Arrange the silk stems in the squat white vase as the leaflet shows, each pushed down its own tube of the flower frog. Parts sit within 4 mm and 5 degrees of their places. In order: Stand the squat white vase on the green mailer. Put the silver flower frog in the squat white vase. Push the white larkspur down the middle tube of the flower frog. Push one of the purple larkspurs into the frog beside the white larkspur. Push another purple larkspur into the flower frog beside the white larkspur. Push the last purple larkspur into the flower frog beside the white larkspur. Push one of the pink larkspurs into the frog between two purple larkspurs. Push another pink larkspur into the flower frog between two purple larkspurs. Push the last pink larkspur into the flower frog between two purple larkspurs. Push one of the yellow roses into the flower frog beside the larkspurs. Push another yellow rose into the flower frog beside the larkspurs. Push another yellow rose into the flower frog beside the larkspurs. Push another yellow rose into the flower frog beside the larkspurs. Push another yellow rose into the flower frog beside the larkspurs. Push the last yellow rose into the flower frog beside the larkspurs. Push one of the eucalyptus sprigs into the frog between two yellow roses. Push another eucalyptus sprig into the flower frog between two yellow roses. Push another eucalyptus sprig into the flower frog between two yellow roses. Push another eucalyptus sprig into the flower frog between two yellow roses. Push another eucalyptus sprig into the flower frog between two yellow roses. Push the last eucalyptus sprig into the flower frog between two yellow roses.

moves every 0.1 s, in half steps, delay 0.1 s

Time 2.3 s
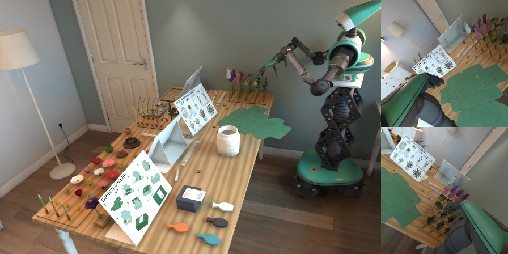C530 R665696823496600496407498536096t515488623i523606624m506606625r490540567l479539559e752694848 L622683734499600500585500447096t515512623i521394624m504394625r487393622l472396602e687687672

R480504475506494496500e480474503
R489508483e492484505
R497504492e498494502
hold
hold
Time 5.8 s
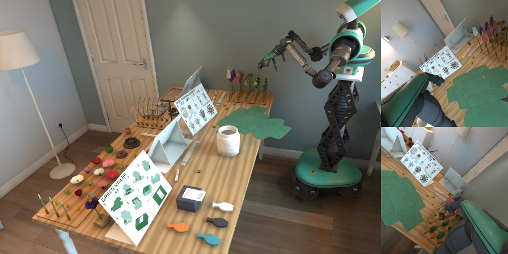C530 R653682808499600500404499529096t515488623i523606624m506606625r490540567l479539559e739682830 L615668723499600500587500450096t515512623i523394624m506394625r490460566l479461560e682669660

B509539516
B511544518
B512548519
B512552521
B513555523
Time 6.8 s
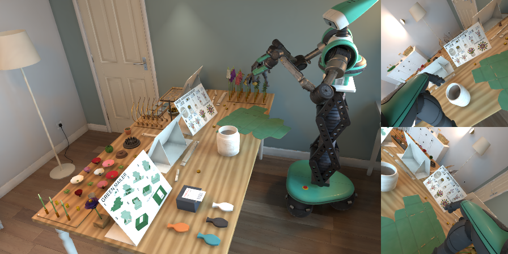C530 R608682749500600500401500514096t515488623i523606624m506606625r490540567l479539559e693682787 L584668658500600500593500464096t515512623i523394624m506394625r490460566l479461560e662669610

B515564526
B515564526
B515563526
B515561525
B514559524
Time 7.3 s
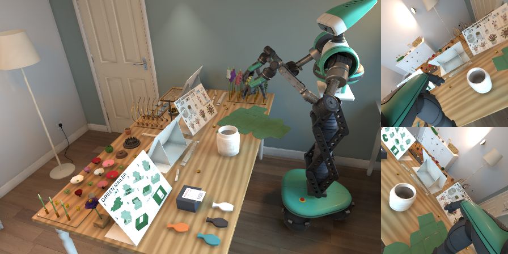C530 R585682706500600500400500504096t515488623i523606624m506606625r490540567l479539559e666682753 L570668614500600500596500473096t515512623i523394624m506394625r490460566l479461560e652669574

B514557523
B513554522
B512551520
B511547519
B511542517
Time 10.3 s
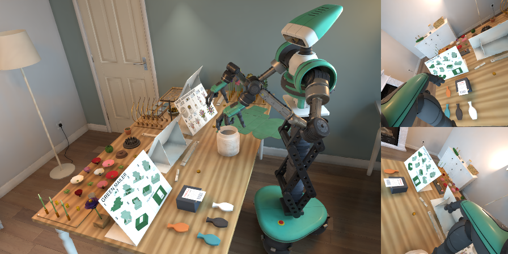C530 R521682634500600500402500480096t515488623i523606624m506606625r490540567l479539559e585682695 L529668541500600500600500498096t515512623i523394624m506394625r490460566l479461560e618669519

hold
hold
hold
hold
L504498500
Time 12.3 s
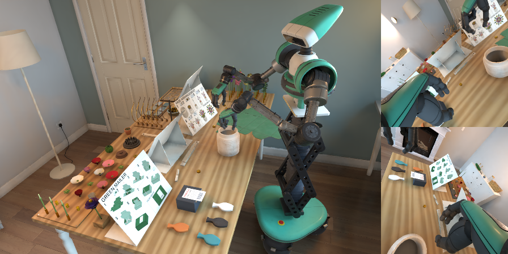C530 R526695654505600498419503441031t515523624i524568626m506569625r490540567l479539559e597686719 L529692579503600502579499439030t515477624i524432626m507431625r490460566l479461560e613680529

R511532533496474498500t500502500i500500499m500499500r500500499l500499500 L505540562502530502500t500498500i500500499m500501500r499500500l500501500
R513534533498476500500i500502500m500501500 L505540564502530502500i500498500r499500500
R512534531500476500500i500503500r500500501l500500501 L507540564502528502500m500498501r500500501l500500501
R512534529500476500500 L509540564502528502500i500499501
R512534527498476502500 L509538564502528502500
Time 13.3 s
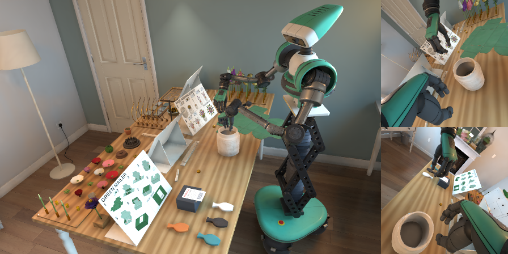C530 R533715670504600498454500411029t515525624i523569625m506569625r490540566l479539560e610688731 L533714615502600502536502407028t515475624i524432626m507432625r490460566l479461560e604689545

R516538525500478504500 L511536565500526502500
R516536523500478502500 L511538565498526502500
R516538521500478502500 L511538565498526502500
R516540521500478502500 L511540563500526502500
R515542517502478502500 L509542562500524502500
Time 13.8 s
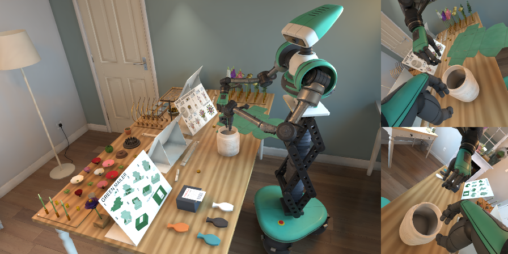C530 R537725676502600499473499404029t515525624i523569625m506569625r490540566l479539560e614688734 L535724633501600501511501401028t515475624i524432626m507432625r490460566l479461560e598692557

R513542509502476502500 L508546558500524502500
R508542501500476502500 L508546552500522502500
R506534494500480502500 L505538538500518502500
R503524492500486502500 L504528524500512502500
R502512494 L501514510
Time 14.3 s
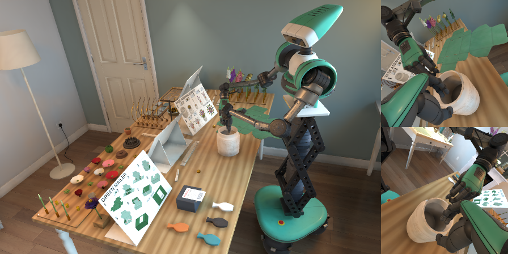C530 R539735677500600500492500400029t515525624i523569625m506569625r490540566l479539560e614689732 L537735645500600500493500400028t515475624i524432626m507432625r490460566l479461560e595692567

hold
L502498500500500500500
hold
R500504500 L500504500
R500518502 L496516498
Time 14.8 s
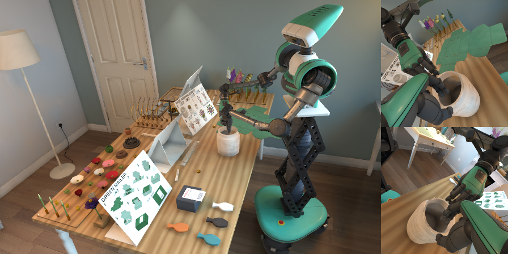C530 R539736677500600500493500400029t515525624i523569625m506569625r490540566l479539560e614690732 L537736645500600500493500400028t515475624i524432626m507432625r490460566l479461560e595692568

R502530502 L496528498
R502534502 L498532498
R502534502 L498530500
R502532502 L500528500
R500528500 L500526500
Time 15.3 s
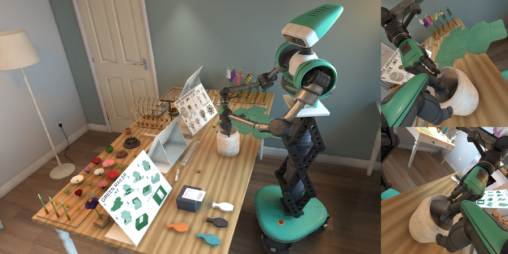C530 R539744677500600500493500400029t515525624i523569625m506569625r490540566l479539560e614691731 L536744645500600500493500400028t515475624i524432626m507432625r490460566l479461560e595693569

R500524500 L500522500
R500518500 L500518500
hold
R500502500
Rt500501500m500499500 Lt500498500i500502500m500501500
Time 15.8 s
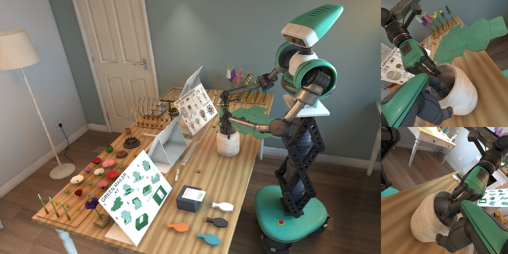C530 R539749677500600500493500400029t515525624i523569625m506569625r490540566l479539560e615692729 L536748645500600500493500400028t515475624i524432626m507432625r490460566l479461560e596694570

Rt500505500i500497500m500495500 Lt500495500i500506500m500505500
Lt500495500
Rt500505500i500497500m500495500 Lt500495500i500506500m500505500
Rt500504500i500497500m500495500 Lt500496500i500506500m500505500
Rt500503500i500497500m500495500 Lt500496500i500506500m500505500
Rt500504500i500497500m500495500 Lt500496500i500506500m500505500
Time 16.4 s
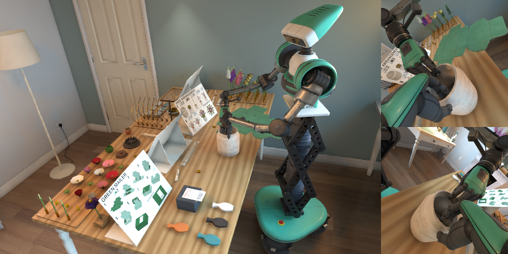C530 R539749677500600500493500400018t515531624i523565625m506562625r490540566l479539560e615692729 L536748645500600500493500400015t515468624i524440626m507438625r490460566l479461560e596694570

Rt500504500i500497500m500495500 Lt500495500i500502500m500505500
Rt500504500i500497500m500495500 Lt500495500i500501499m500505500
Rt500504500i500497500m500500499 Lt500498499i499505498m500502499
Rt500504500i500496500m500500499 Lt502483493i498513495m499508495r500500498l500500498
Rt500499500 Lt504469484i496520492m498516490r500500497
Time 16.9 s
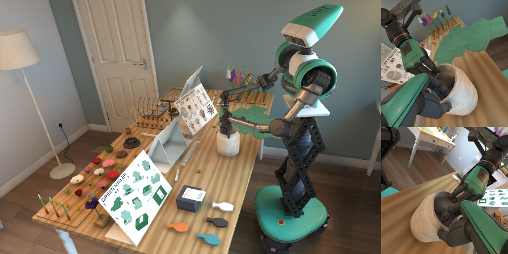C530 R539749677500600500493500400008t515536625i523560625m506558626r490540566l479539560e615692729 L536748645500600500493500400006t515464625i524443626m507443626r490460566l479461560e596694570

Ri500496501 Lt505462479i495523490m498519489l501500497
Rt500511497i500497499m500495498r500500499l500500499 L502500498r500500497
Rt502527489i498489495m499488494r500500497l500500497 Lr500500497l501499497
Rt505539480i497483491m499482490l501500497 Lr500500497
Rt505539478i496481491m499481489r500500497 Li496522489r500500497l500500498
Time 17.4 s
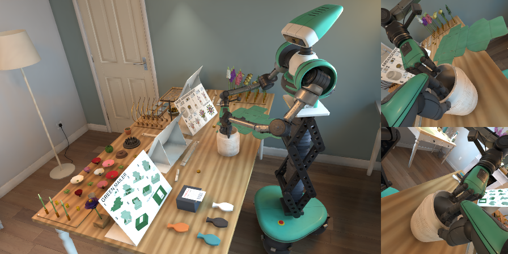C530 R539749678500600500493500400004t515539624i523557625m506557625r490540564l478539558e615692729 L536748645500600500493500400003t515462624i523444626m507444625r490460562l479460556e596694570

R500498498r500500497l501501497 Lr500500497l500500498
Rm503481489
Rr500500497 Lr500499497l500499498
Rr500500497l500500498
hold
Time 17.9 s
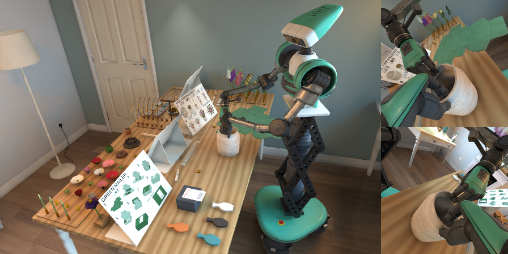C530 R540749678500600500493500400003t514540624i518557624m505557625r490540560l479540554e615692729 L536748645500600500493500400003t515462624i523445626m507445624r490459558l479460553e596694570

R498488498r500501497l500500498 L500490498r499499499l500499499
R498474498 L500476498
R498456500 L500456500
R500440500t505537479m500480489r500501499l500501499 L502442500r500498499
R500430500 L502432500
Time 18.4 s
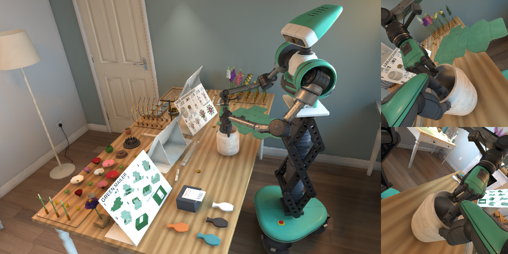C530 R539744677500600500493500400003t514540624i517557624m505558625r490541557l479540552e614691731 L536743645500600500493500400003t515462624i523445626m507445625r490458556l478458551e595693568

R498428502500500500500 L500432500500498500500
R484434501500494500500r499501499l500501499 L492436501500494500500
R468440500500488500500 L482442499500490500500
R456448499500484500500 L472450498500484500500
R448458500500482500500 L470462500500482500500
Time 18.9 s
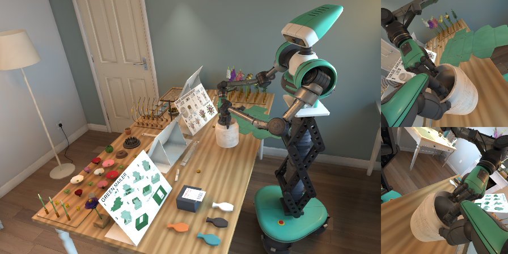C530 R536729677500600500498500400003t514540624i517557624m505558625r490542556l478542551e609687731 L534728645500600500497500400003t515462624i523445626m507445625r490457556l478458551e593691567

R456470499500484500500 L476474500500484500500
R468478500500488502500 L482478501500488500500
R484484499 L492484501498492500500
R498488500500498502500
Rt504537479i502481491m499480488r500501500
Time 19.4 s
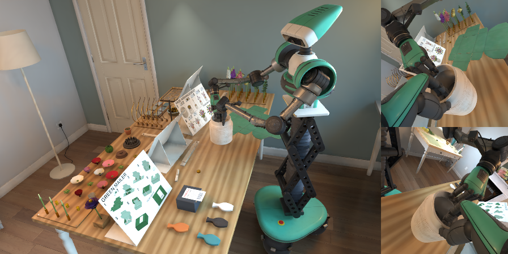C530 R525724678500600500510500401003t514540624i517557624m505557625r490542556l478542551e597683725 L527723645501600500510500401003t515463624i523445626m507445625r490457556l478458551e590689569

hold
hold
B496500497
B485501490
R506492500 B471502481
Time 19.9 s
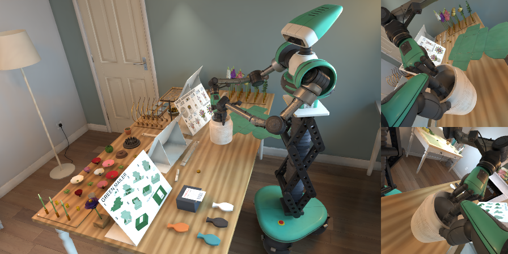C530 R526724678500600500510500400002t513540624i517557624m507557625r490543556l478542551e601682726 L528723646501600500510500400003t515463624i523445626m507445625r490457556l478458551e592689569

B459504474
B450505468
Rm498479488 B443505463
B440505460
B440506460
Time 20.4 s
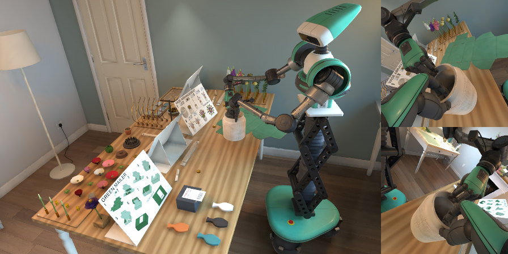C530 R554723687500600500500500400002t513540624i517557624m507557625r490543556l478542551e631682726 L553722655500600500500500400003t515463624i523445626m507445625r490457556l478458551e607689571

B444506463
B451505468
B460503473
B471502481
B484501490
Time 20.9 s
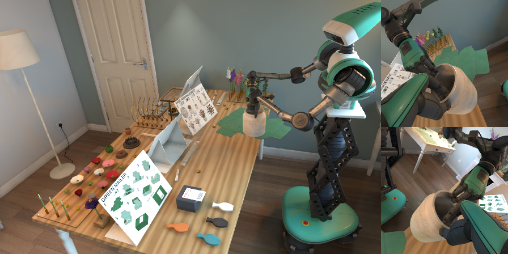C530 R590723693499600500487500401002t513540624i517557624m505557625r490543556l478542551e670683723 L585722661500600500487500401003t515463624i523445626m507445625r490457556l478458551e626689572

B495499498
B500495502
B501490504
B500485506
B499480508
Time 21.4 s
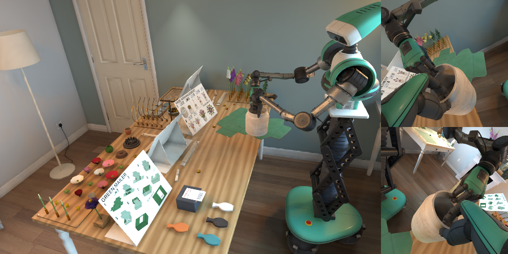C530 R593724695500600500486500401002t512540624i517557624m505557625r490543556l478542551e676682724 L587723663501600500486500401003t515463624i523445626m507445625r490457556l478458551e630689574

B499475510
Rt504537479i503480491 B500471512
L500496502500500500500 B500467513
B499463515
Ri501483492 Lt504463479i496521490 B499459517
